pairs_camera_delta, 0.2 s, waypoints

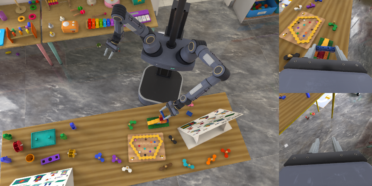R -274 -317 1924, -48 79 38, -77 -59 24, 42. L 185 169 1759, -70 53 48, -39 -85 36, 63. Base. Camera 2579, 2 -41 -91

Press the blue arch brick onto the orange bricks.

R: rotation rx=+0.0 ry=-0.1 rz=+0.0 | L: position x=-7 y=+12 z=+1 rotation rx=-0.2 ry=+3.7 rz=+8.2 grip=-10 | base forward=+0 left=+0 turn_left=+0.0
